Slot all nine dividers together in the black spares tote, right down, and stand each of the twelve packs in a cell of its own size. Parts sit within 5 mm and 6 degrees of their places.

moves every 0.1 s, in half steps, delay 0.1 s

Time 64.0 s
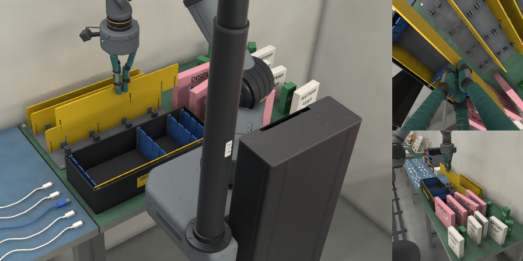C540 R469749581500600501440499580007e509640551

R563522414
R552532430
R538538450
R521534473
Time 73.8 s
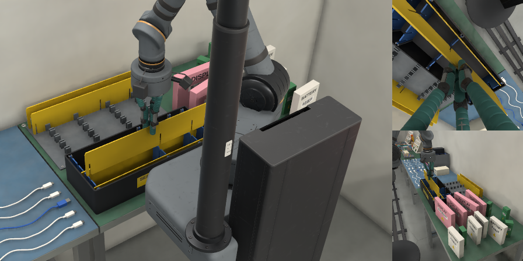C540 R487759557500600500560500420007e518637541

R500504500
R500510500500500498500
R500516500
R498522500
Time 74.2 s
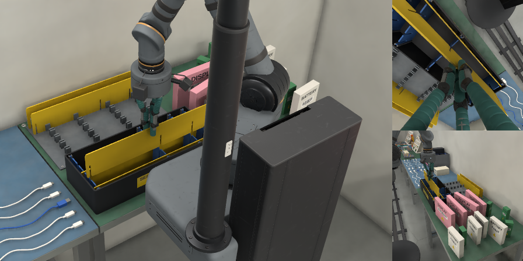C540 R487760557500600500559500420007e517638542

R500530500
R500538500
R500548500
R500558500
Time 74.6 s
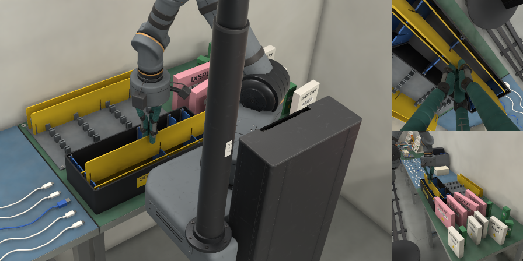C540 R487769557501600500559499420007e510643545

R500558500
R500552500
R500538500
R500524500
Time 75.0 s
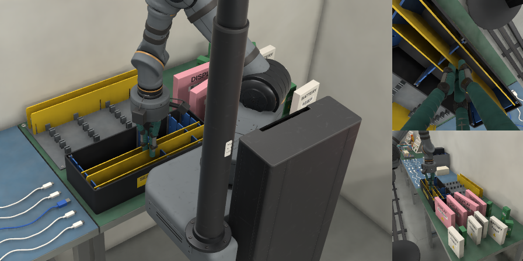C540 R487781557501600500559500420007e503651548

R500510500
hold
hold
R502500500498500500510
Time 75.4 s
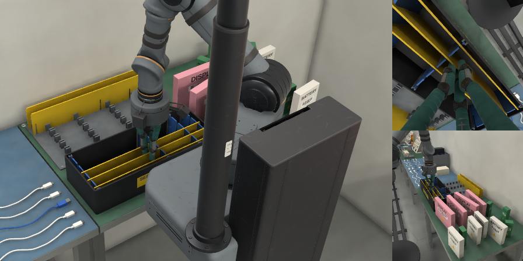C540 R487782557501600500559500420007e502652549

hold
R500500500500500500500
hold
hold
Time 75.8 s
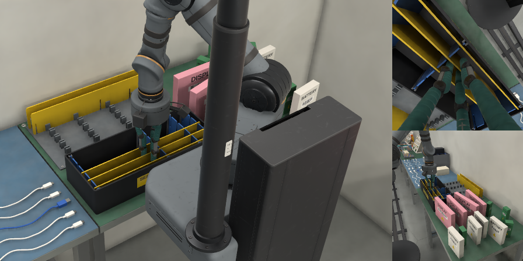C540 R487782557501600500559499420017e502652549

hold
R500478500
R497456506
R481450527
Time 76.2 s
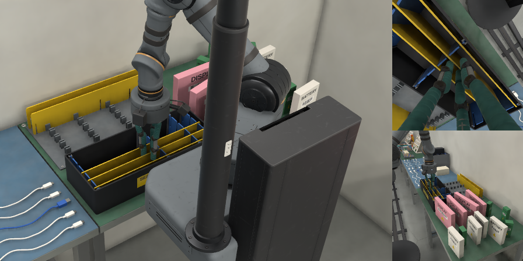C540 R487777557500600500560500420017e505648548

R460458554500500500506
R438472580502500500500
R427484596
R426492602504500501500
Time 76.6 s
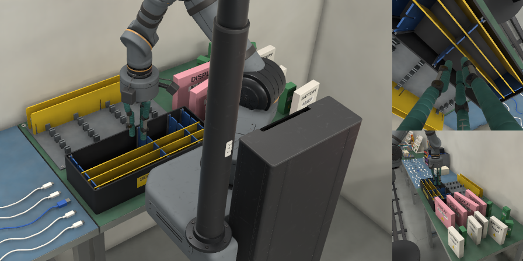C540 R475771573500600500560500420023e503648554

R424496604506500503500
R424498602
R424500604506500503500
R422502604e459556543
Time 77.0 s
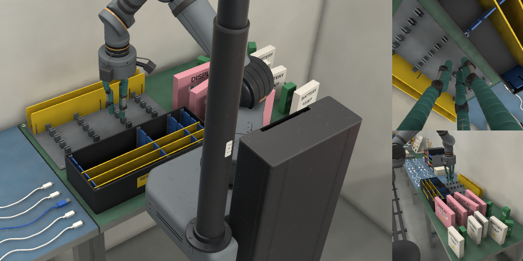C540 R459770595499600502560502420023e494657565

R424502604506500503500
R424502602505500505500
R425506600505500505500
R433508589506500503500
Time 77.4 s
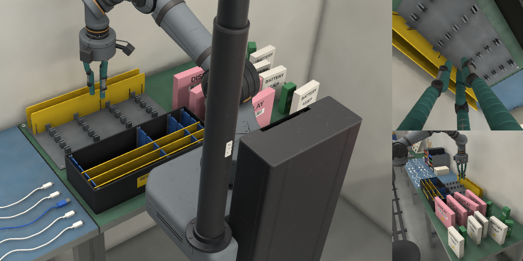C540 R443770616497600503559504420023e482672575

R446510573
R462512550
R478512533
R489508518
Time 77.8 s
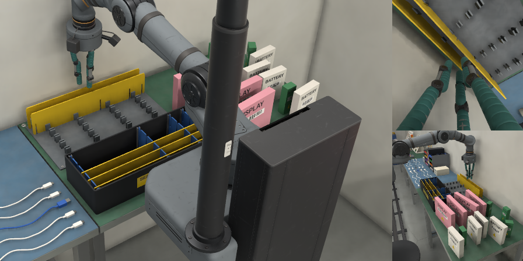C540 R435773627496600504559505420023e474687579

hold
hold
hold
R498516500502500502500
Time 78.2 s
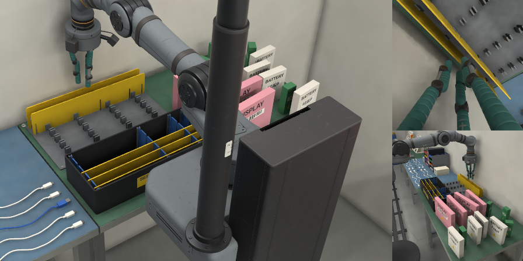C540 R434773628496600505559506420023e473689580

R498532500
R500536500502500500500
R498528500
R498514500
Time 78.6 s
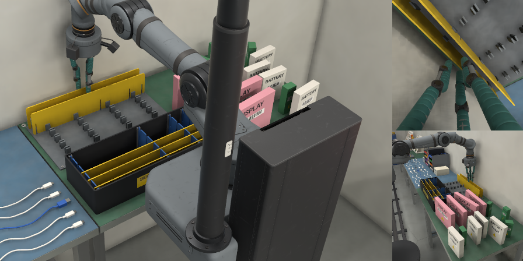C540 R434780628496600506560507420023e473691580

hold
hold
R500500500500500500477
hold
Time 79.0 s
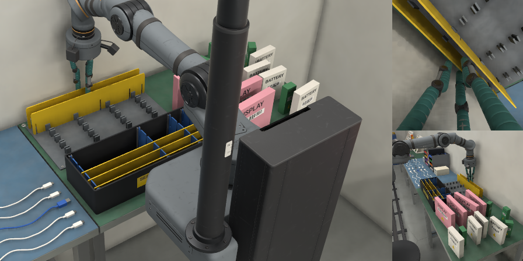C540 R434780628495600506559508420023e473691580

R500500500
hold
hold
hold
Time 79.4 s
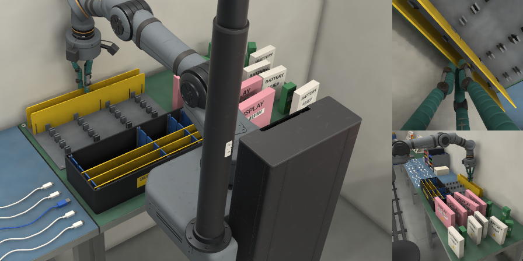C540 R434780628495600506559508420008e473691580

hold
hold
hold
hold
R498480502
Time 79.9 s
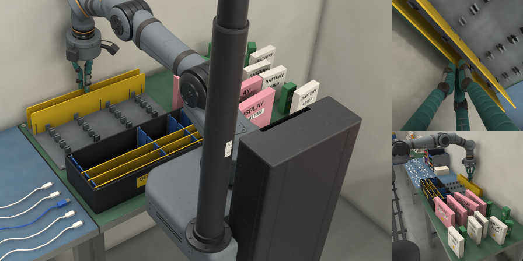C540 R434780628496600506559507420007e473692580

R500458502
R500432500
R505414493
R522404471
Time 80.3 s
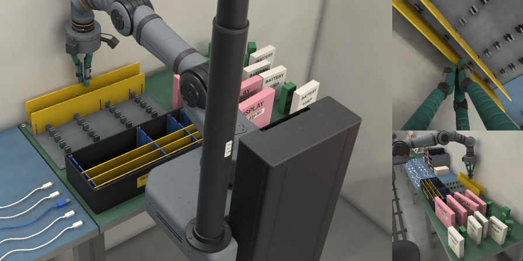C540 R434770628495600507560508420007e475682578

R537404452
R548422436
R554448429496506499500e560418460
R548472436494526499500
